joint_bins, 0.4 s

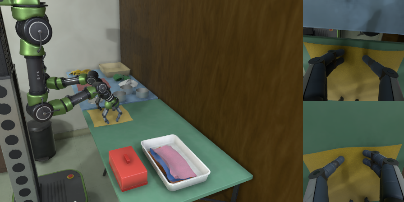R joints -21 -11 113 -14 -65 -157, 436 -112 817, -2 1 -100, -100 1 2, 44, tips 0 -31 146, 12 30 147, -12 30 146. L joints -24 -10 112 -16 -66 -154, 435 92 818, -1 0 -100, 100 0 -1, 43, tips 0 30 145, 12 -30 147, -12 -30 146. Torso joints 643. Base. Camera 121 -1390 1523, 38 83 -40, 91 -40 3

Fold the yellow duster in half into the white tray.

128 128 127 128 129 128 70 128 132 128 128 124 128 128 124 128 128 128 128 128 128 128 54 128 125 127 128 131 128 128 132 128 128 128 128 128
